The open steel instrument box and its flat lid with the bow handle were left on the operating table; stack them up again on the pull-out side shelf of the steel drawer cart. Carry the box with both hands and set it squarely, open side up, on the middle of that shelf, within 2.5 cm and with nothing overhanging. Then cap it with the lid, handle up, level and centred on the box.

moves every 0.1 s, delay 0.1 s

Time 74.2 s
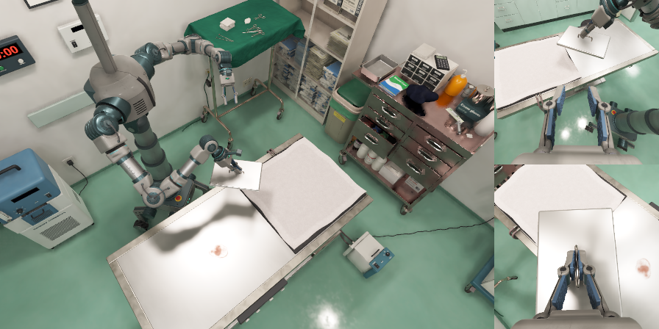C557 R497795432557582492486500401005e407783394 L488768517516559421402500480040e432758620

hold
R499498499
hold
R498498498
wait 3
B502501502
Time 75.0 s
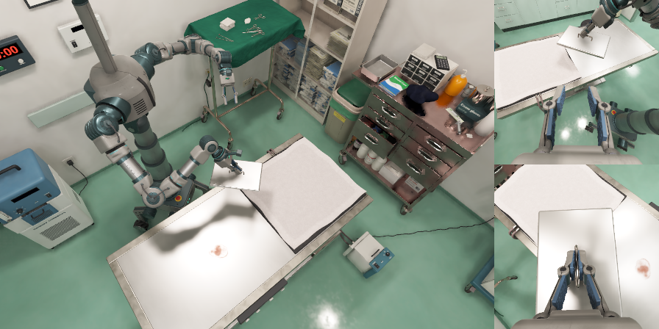C557 R497795432557582492486500401005e407783393 L488768517516559421402500480040e432758620

B508504507
B516509515
B524515523
B532520531
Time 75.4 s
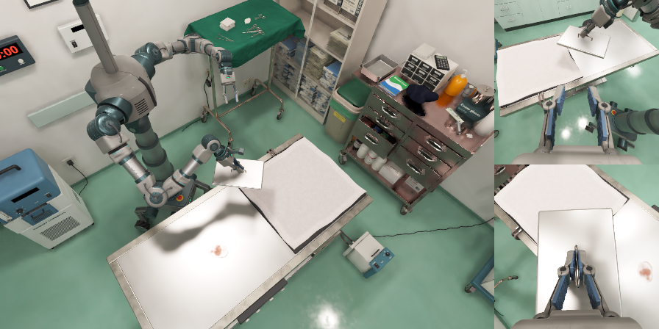C557 R503795436557582494489500401005e418783397 L491767521519560422403501477040e434758625

B539524537
B545527543
B550531548
B554533552
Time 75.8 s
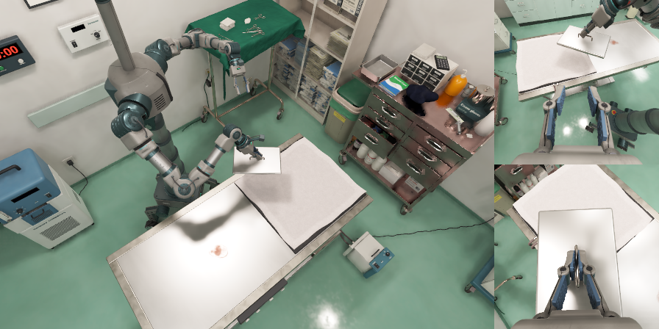C557 R530795460557582500501500400005e452783412 L508768543528560425406500466040e437757640

B556535554
B557536556
B558537557
B557536555
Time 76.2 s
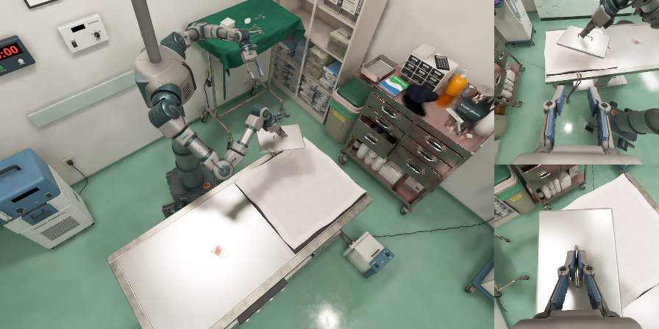C557 R561795498556582510517500402005e493783438 L526768576540560430413500451040e440757660

B555535554
B552532551
R497497500 B548529546
B542526541
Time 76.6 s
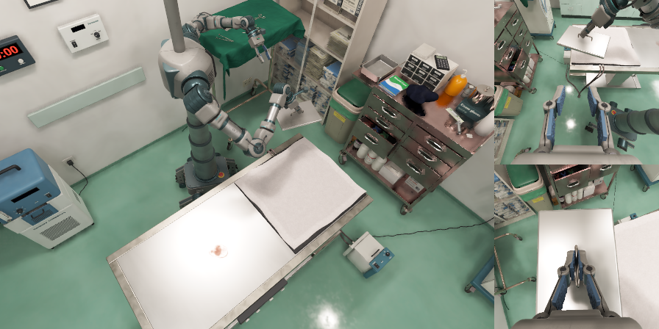C557 R585795539554582518533500405005e525783467 L537768610550559437422500437040e440757678

B536522535
B529518528
B521512520
B513507513
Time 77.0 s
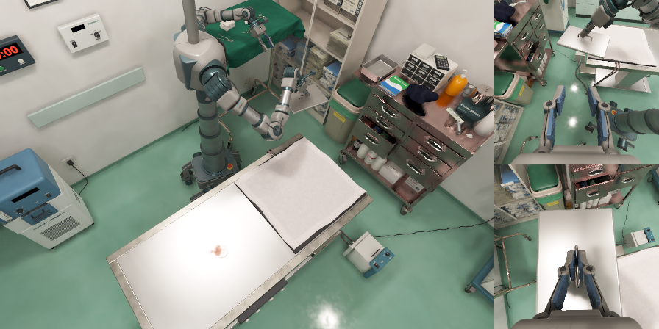C557 R596795566552582523542499409005e542783485 L542768632556559442428500430040e438758689

B506503505
B505501501
B511500502
B521500504
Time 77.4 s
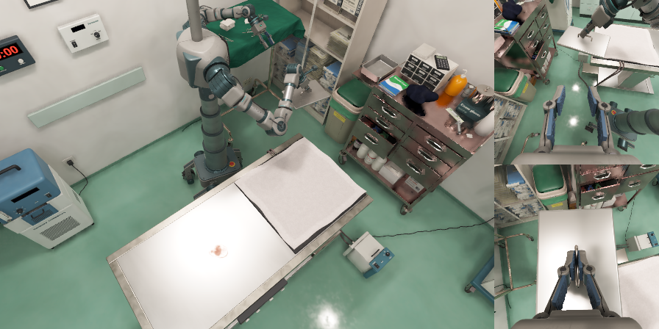C557 R598795570552582525543500410005e546783488 L542767635557559444430501429040e440758690

B530500506
B538501508
B545501510
B551501511
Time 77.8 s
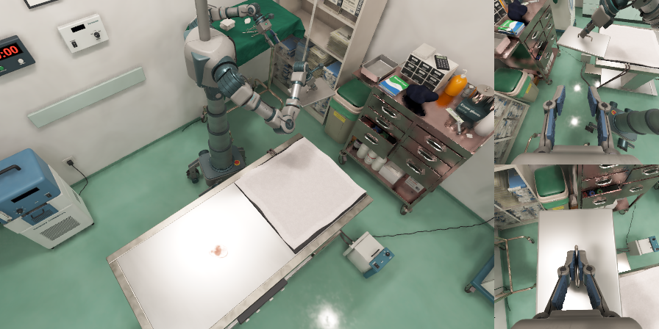C557 R611795578551582526545500411005e562783497 L555768642558559445431500427040e451758696

B556500512
B561500513
B565500513
B568500514
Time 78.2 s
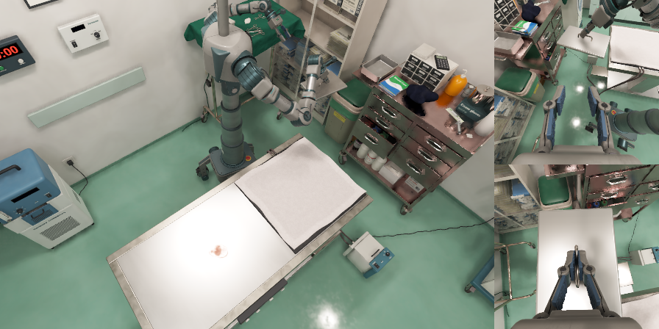C557 R633795594550582528549500413005e588783510 L574768655561559447434500425040e470758705

B569501515
B570501515
B570501515
B569501515
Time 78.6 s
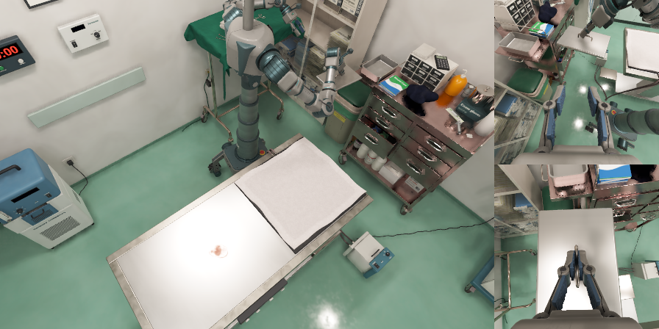C557 R660795612549582530552500415005e619783528 L598768671563559450437500422040e491758717

B566501514
B563501513
B558500512
B553500511
